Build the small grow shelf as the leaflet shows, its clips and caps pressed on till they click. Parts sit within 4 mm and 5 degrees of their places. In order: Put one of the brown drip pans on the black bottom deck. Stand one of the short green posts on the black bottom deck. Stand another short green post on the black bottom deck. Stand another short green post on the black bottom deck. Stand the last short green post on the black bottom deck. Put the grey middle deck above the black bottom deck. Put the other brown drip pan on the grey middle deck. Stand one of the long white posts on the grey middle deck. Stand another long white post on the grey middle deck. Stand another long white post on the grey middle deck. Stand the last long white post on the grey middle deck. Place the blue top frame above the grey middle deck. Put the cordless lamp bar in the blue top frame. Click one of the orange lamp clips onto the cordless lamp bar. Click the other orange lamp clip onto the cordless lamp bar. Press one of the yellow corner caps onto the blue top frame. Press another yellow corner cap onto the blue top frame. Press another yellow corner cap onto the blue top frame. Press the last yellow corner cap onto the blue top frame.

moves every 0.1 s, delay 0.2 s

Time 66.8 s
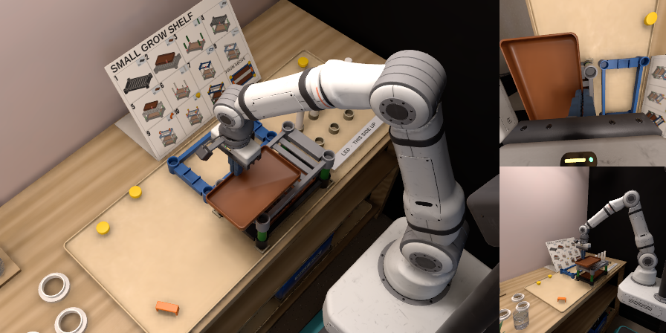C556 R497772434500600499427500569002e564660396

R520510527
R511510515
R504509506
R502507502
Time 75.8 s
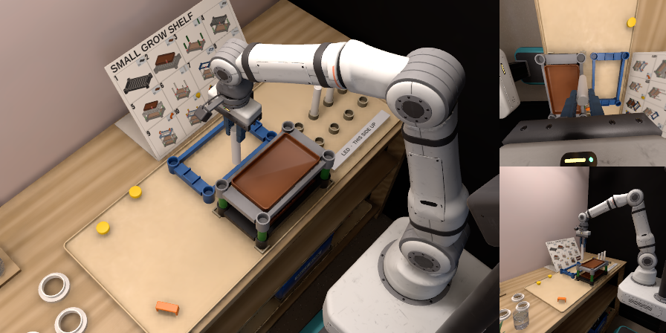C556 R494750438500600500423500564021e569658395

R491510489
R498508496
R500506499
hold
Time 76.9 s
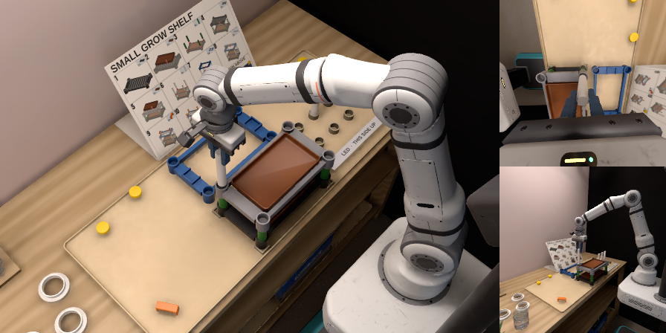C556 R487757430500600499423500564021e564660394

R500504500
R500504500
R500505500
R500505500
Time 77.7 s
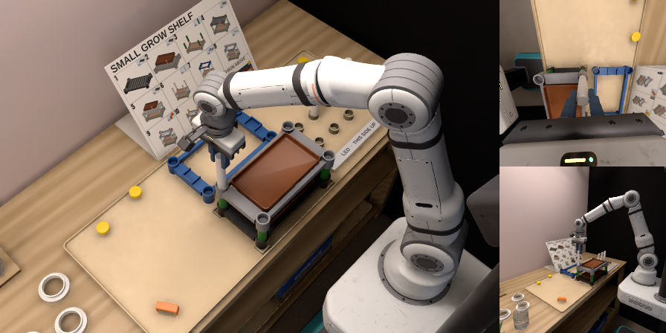C556 R487760430500600500423500564021e562660394

R501504500
R501502500
R500501500500500500515
hold
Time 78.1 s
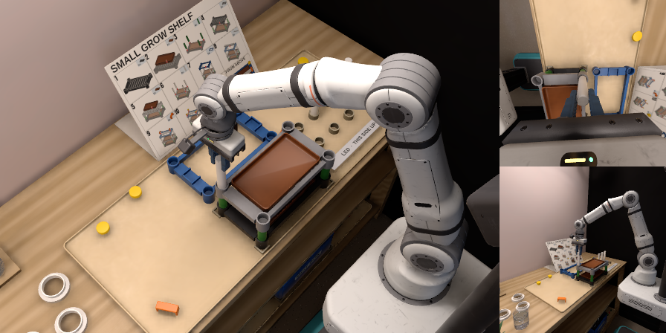C556 R487763430500600499423500564021e561661395

hold
hold
hold
hold
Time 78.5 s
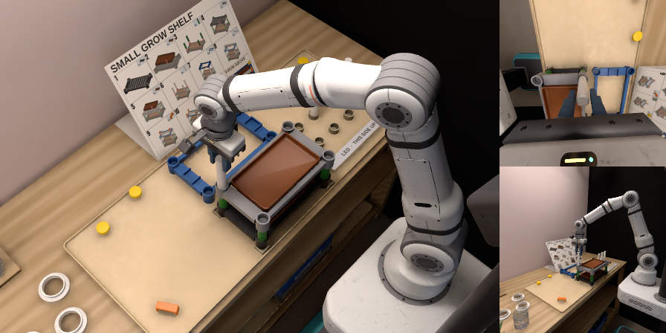C556 R487763430500600499423500564031e561661395

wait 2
R500488500
R501476500
R502472501
R503475503500500500504
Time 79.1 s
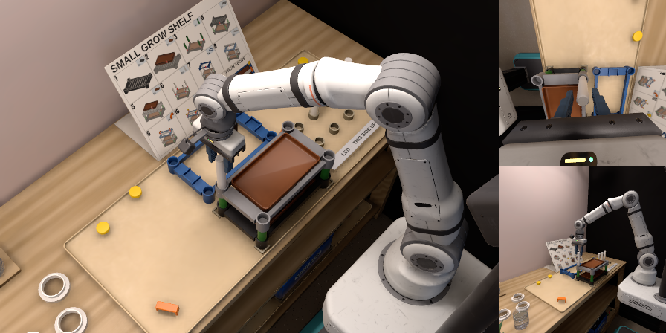C556 R487761430500600499423500564036e562661394

R508483510
R515490519
R524498530
R530505538
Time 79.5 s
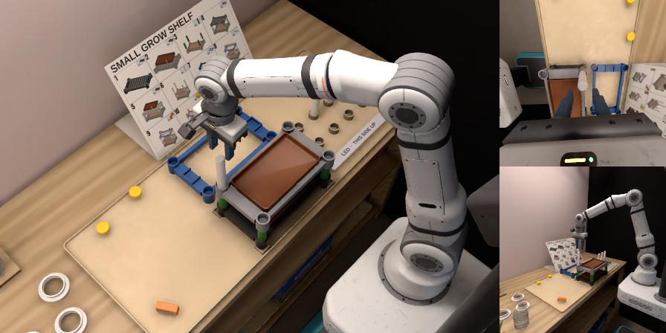C556 R489751432500600500423500564037e566659393

R533509542
R534511542
R534513542
R533514542
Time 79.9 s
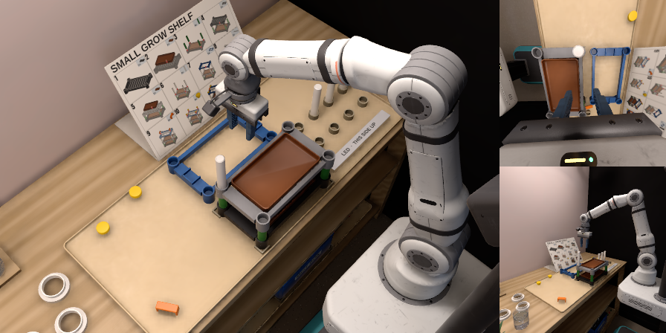C556 R501752447500600499423500564040e571658397

R533514542
R533515541
R533515541
R533516542
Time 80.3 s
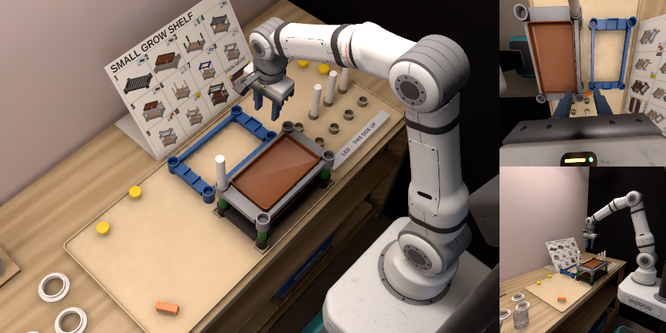C556 R516758466500600499423500564040e572659404

R532516541
R532517541
R532518541
R532518540
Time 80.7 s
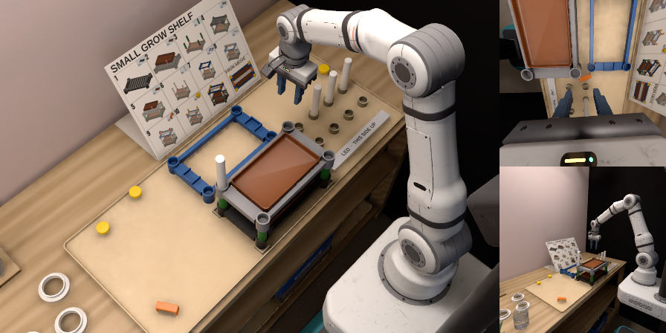C556 R530765484499600499423500564040e574662414

R531520539
R529522536
R521521526
R512516515
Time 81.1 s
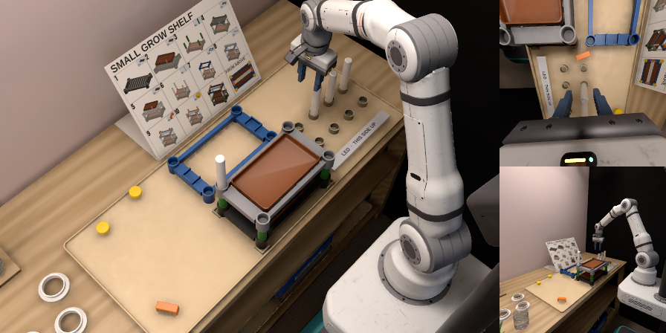C556 R544773501499600499423500564040e575668427

R505510506
R501506502
hold
hold
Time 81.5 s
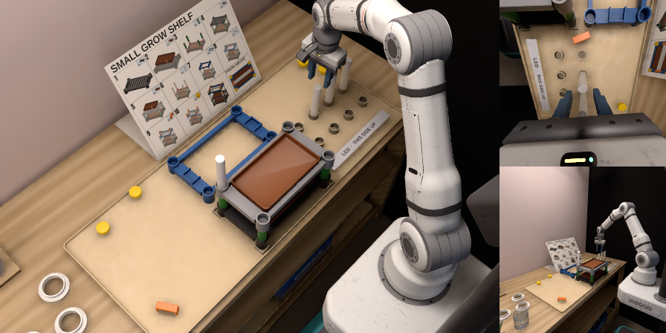C556 R551781509500600499423500564040e576673435

hold
R500507499
R500514499
R500518500
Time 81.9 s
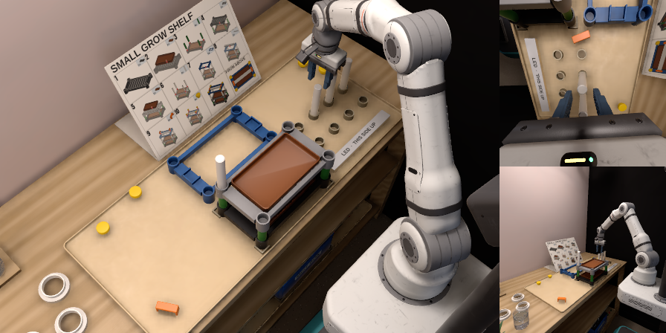C556 R550781509500600499423500564040e576673435

R500518500
R500516499
R500512499
R500505500
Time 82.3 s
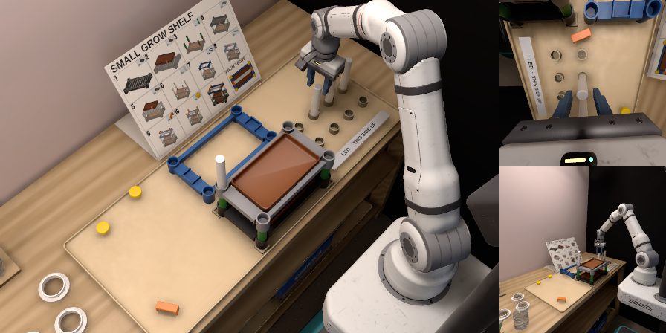C556 R550788509500600499423500564040e575675438

hold
hold
hold
R500500500500500500469
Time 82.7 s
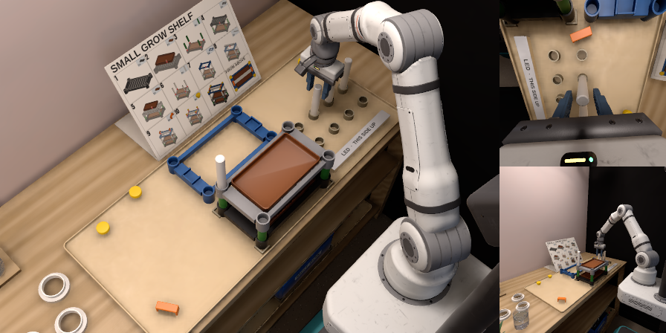C556 R550792509500600499423500564040e574676439

hold
hold
hold
hold
hold
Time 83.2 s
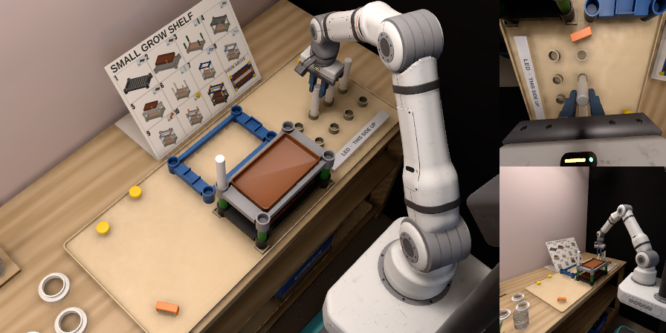C556 R550792509500600499423500564021e574676439

R500498500
R500492500
R500484500
R500473500
R500464498
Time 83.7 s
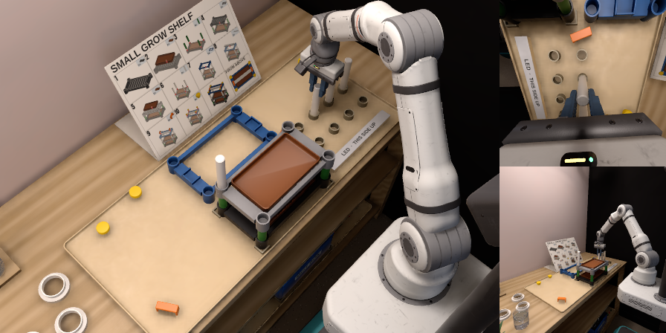C556 R550790509500600499423500564021e575676439

R498458494
R496456488
R493459480
R490465473
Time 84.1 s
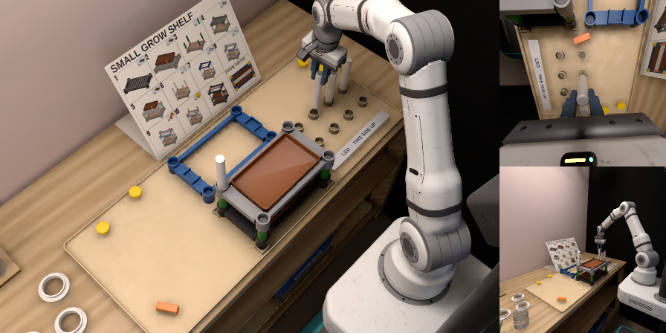C556 R550776508500600500423500564021e577671432

R487471466
R485476461
R484481456
R483485454
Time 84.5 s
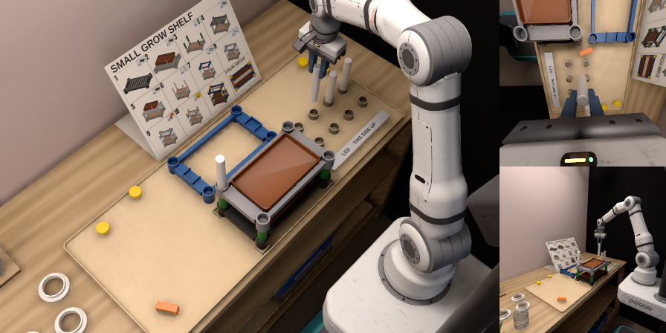C556 R546760497500600500423500564021e579663419

R482488453
R482491453
R482493453
R482493452
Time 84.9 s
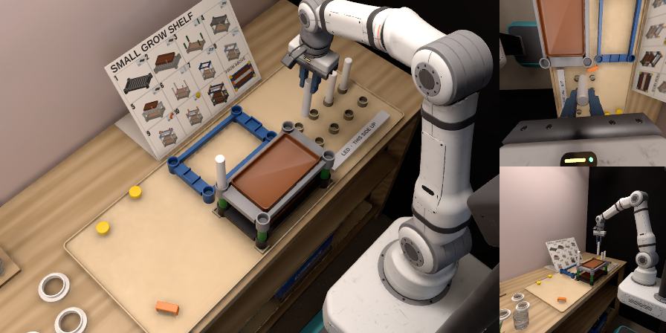C556 R538753477500600500423500564021e581657403

R482494452
R482496452
R481497452
R481498451
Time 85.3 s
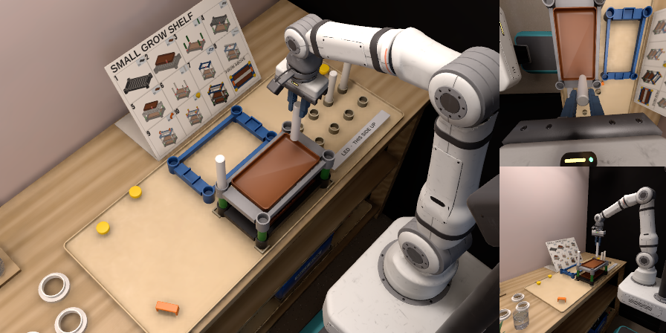C556 R530750456500600500423500564021e586654391

R481499451
R481500452
R481501452
R482503452
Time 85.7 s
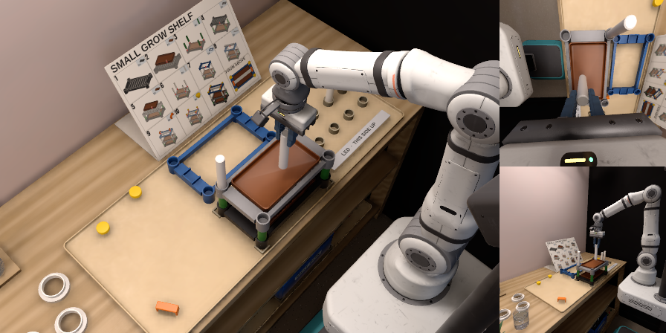C556 R522749435500600500423500564021e590653383

R483507456
R485511462
R489513475
R494512488
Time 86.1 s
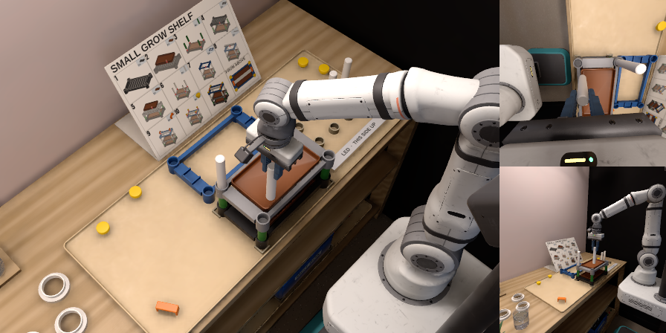C556 R515751414500600500423500564021e592653380

R498509496
R499506499
R499504499
hold
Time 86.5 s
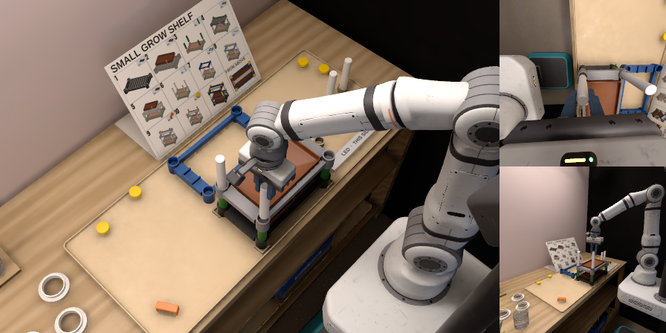C556 R512756407500600500423500564021e589653381

hold
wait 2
R500501501
R500503500
R500504500
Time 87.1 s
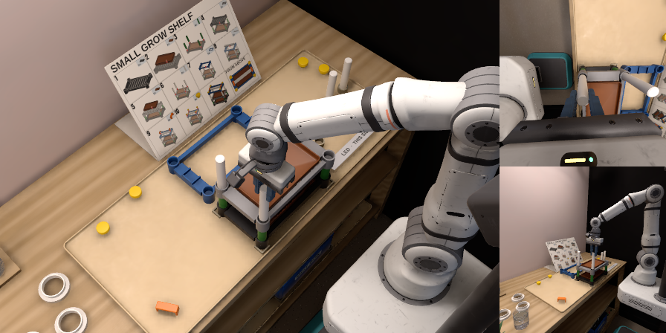C556 R511757407500600500423500564021e589653381

R500505500
R500505500
R500505500
R501505500
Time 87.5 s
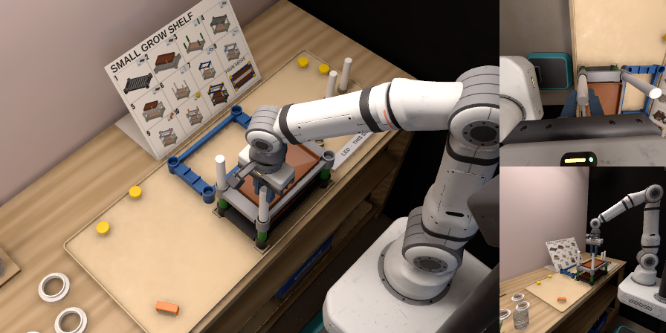C556 R511758407500600500423500564021e588653381

R501505500
R500504500
R500504500
R500505500
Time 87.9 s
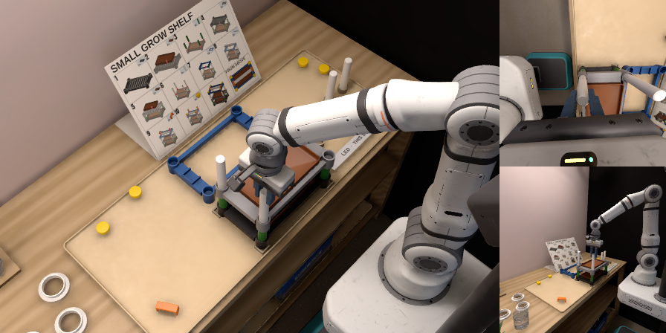C556 R511761407500600500423500564021e587654382

R500504500
hold
R500500500500500500515
hold
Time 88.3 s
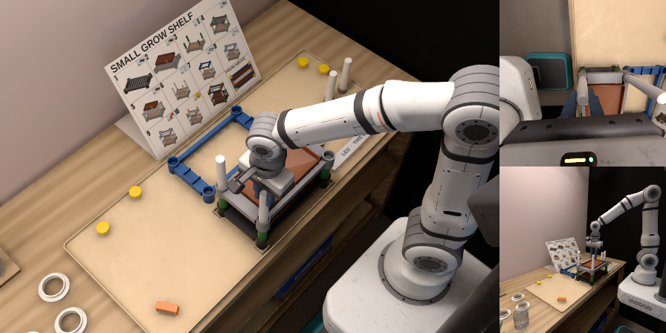C556 R511763407500600500423500564021e586654382

hold
hold
hold
hold
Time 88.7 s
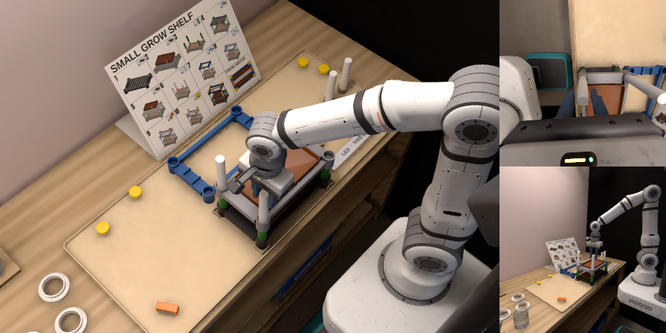C556 R511763407500600500423500564035e585654382

R500500500
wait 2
R501488500
R501477500
R501473501
R502476504500500500504
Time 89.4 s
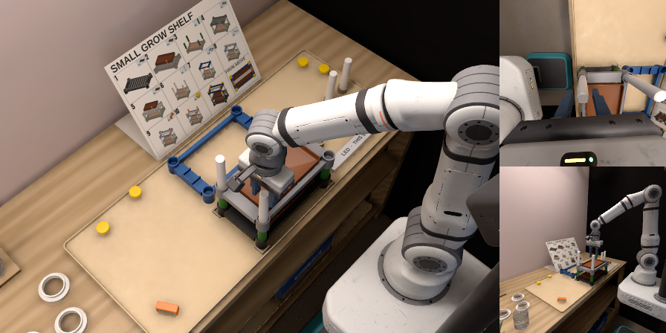C556 R511759407500600500423500564036e587654382

R505483513
R510489523
R515496535
R519502544
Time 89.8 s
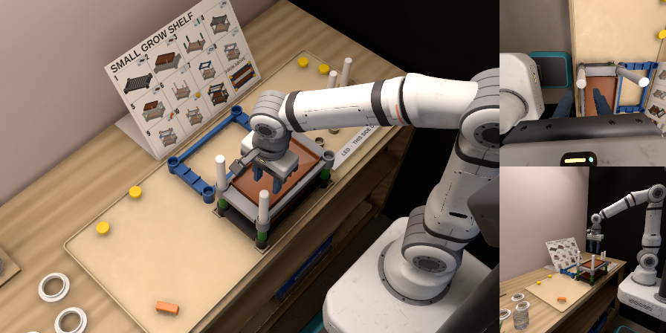C556 R513750411500600500423500564040e592653380

R521506549
R522509550
R522510550
R522511550
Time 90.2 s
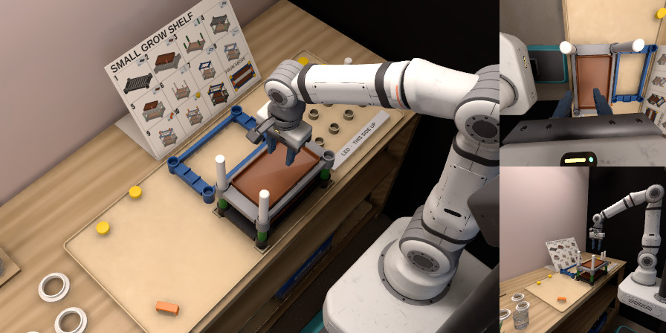C556 R521751430499600499423500564040e591653382

R522511550
R522512550
R522513550501499499500
R521513550
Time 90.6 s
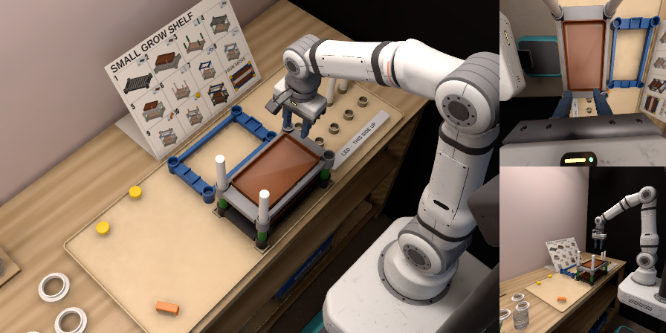C556 R531756452499600499423500564040e587654389

R521513549
R522513549
R521514549
R521515549
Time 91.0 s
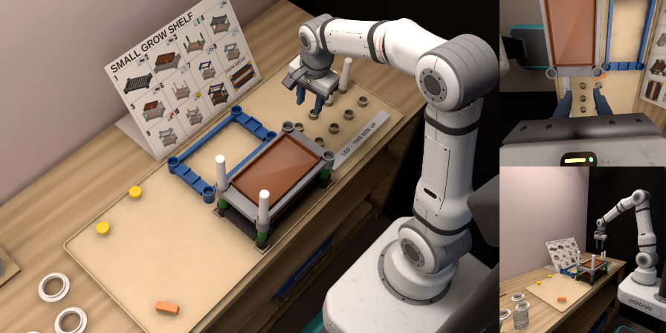C556 R541761473500600499423501563040e582657401

R521515549
R521515549
R521516549
R521517549
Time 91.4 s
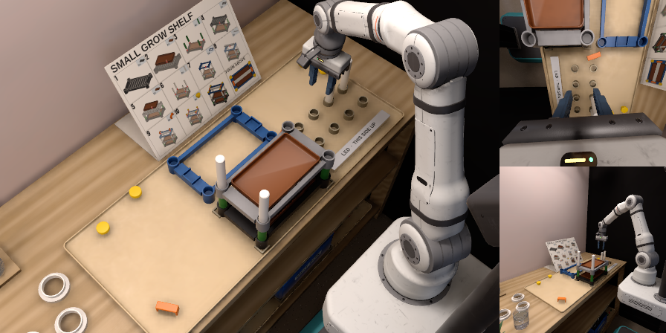C556 R550768494500600499423500563040e580662417

R520519547
R518520543
R513518530
R507515517
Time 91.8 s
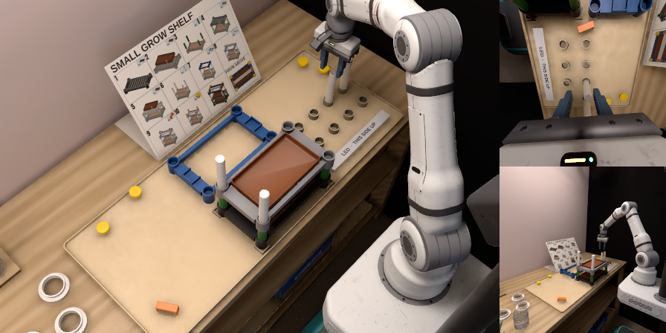C556 R559775515500600499423501563040e580671434

R502509507
R501505503
hold
hold
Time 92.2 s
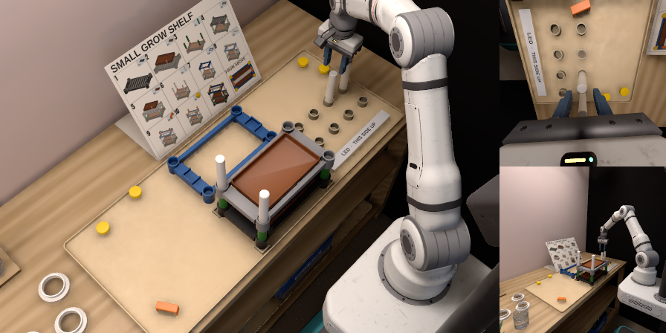C556 R562781522500600499423500563040e580677442

hold
hold
R500507499
R500514499
R499519500
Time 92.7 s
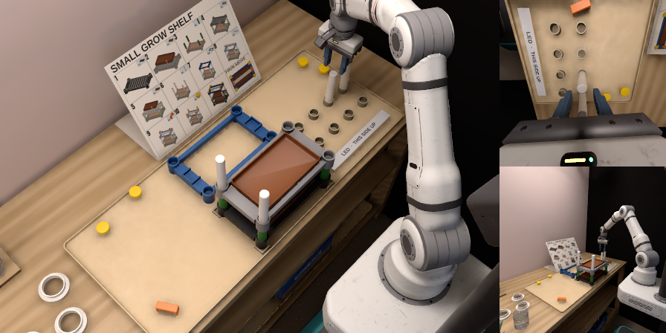C556 R562781522500600500423500563040e580678443

R500519500
R500516499
R500511499
R500506500
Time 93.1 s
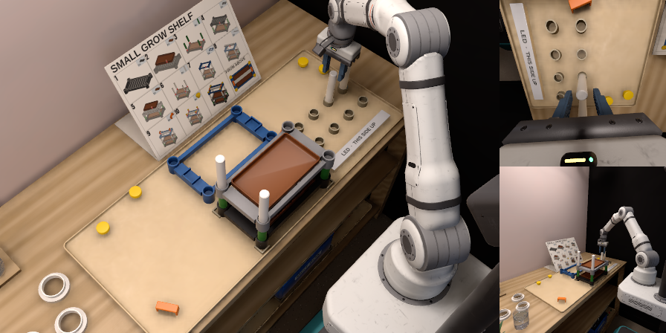C556 R562789522500600499423500563040e580680445

hold
hold
hold
R500499500500501500469
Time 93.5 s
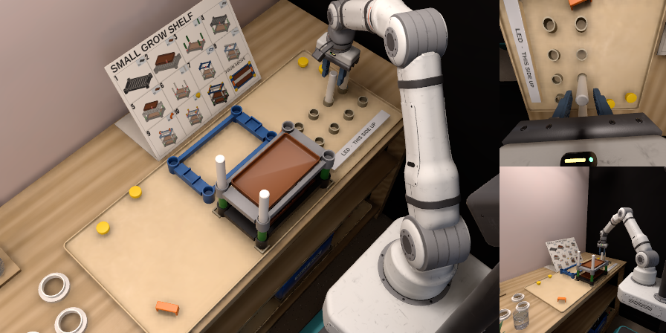C556 R562792522500600500423500563040e579681446

hold
hold
hold
hold
hold
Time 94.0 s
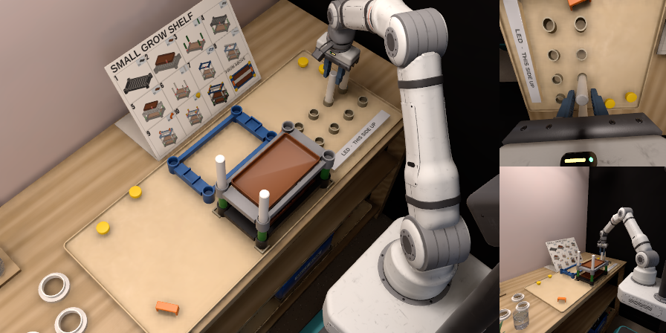C556 R562792522500600500423500564026e579681446

R500496500
R500488500
R500479499
R499471498
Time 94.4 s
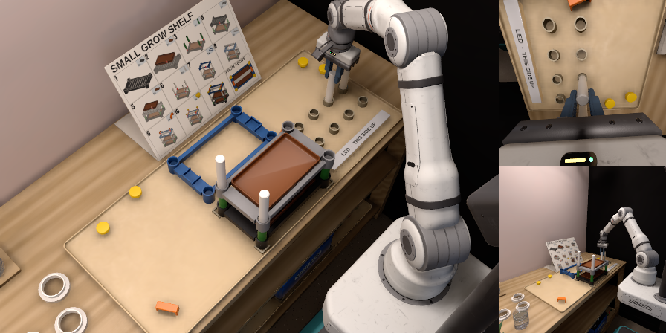C556 R562791522500600499423500564021e580681446

R495467492
R489465484
R483465475
R478467469
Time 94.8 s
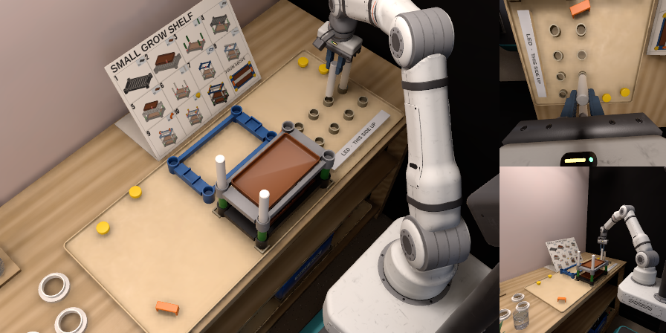C556 R561780520500600500423500564021e580676441

R475470465
R473473463
R473476461
R472478460
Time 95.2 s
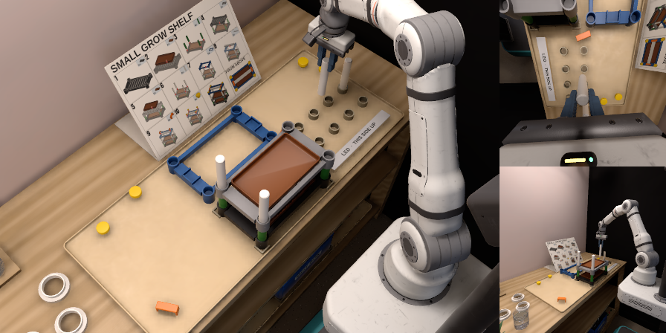C556 R552765508500600500423500564021e579667427

R471481459
R471484459
R473489462
R477496467
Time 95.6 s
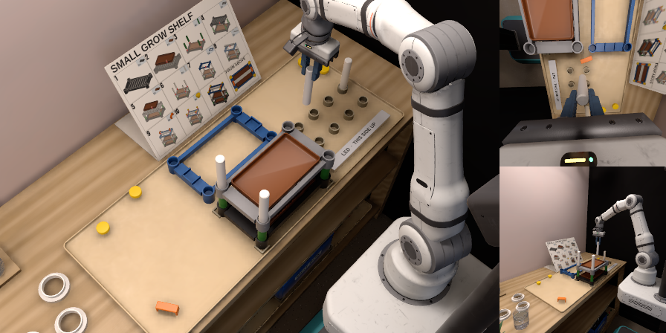C556 R540756490500600500423500564021e578661413

R484503477
R491506488
R496507495
R499507498
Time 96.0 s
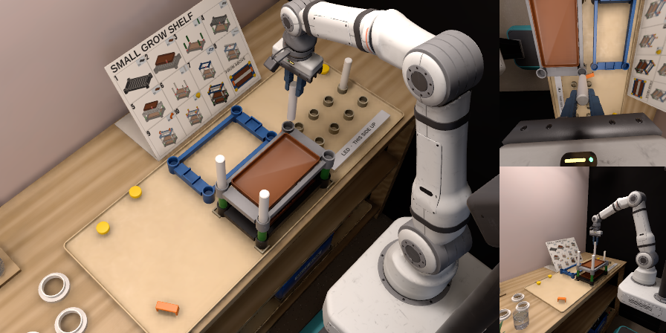C556 R530753476500600500423500564021e578658405

R500505499
R500502500
hold
hold
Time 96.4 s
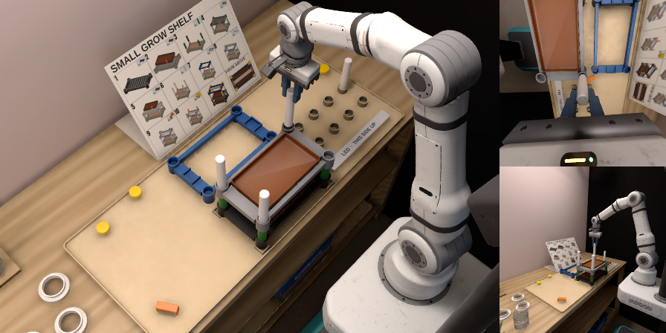C556 R529756474500600500423500564021e577659405

R500501500
R501502500
R501504500
R500504500
R500505500
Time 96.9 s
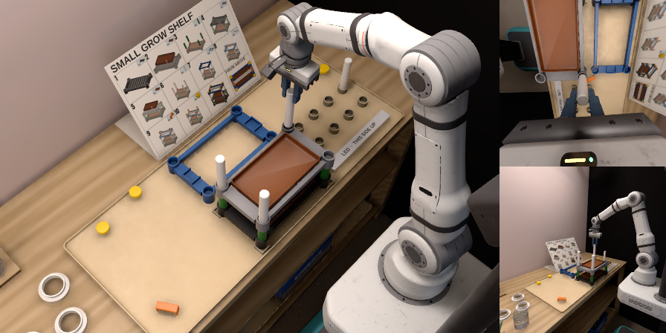C556 R529757475500600500423500564021e577659406

R500505500
R500504500
R500504500
R500505500
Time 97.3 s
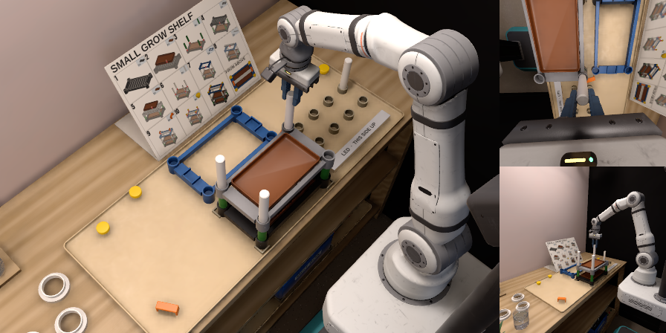C556 R529759475500600499423500564021e576659406

R500505500
R500505500
R500505500
R500504500
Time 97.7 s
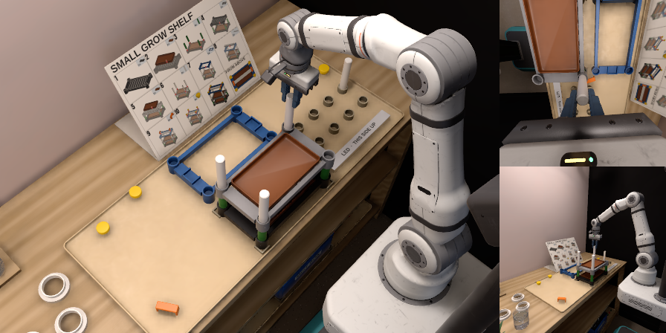C556 R529761475500600500423500564021e576659407

hold
R501501500500500500515
hold
hold
